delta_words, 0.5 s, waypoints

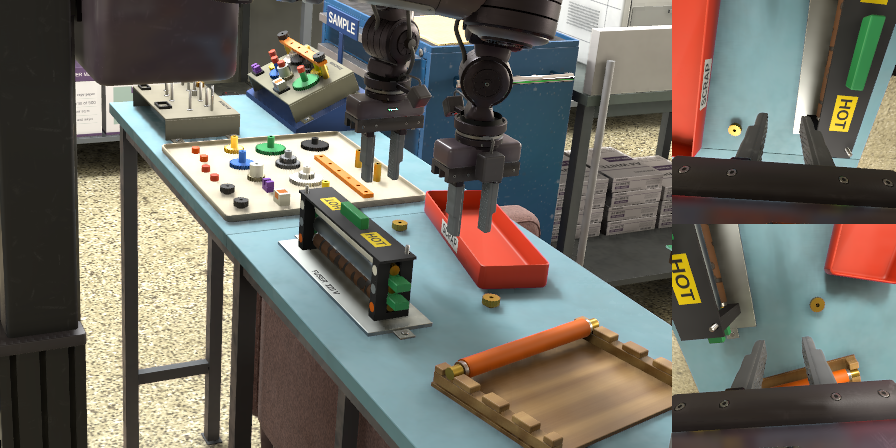R 218 565 1426, 1 100 0, 91 -1 41, 38. L 102 563 1615, 0 100 0, -91 0 -41, 34. Base. Camera 706, 2 37 93, 100 -6 0

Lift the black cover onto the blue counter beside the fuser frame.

R left 66 down 2 near 51 tipaway 0 open 1 L left 34 down 8 near 88 tipaway 0 B500500500
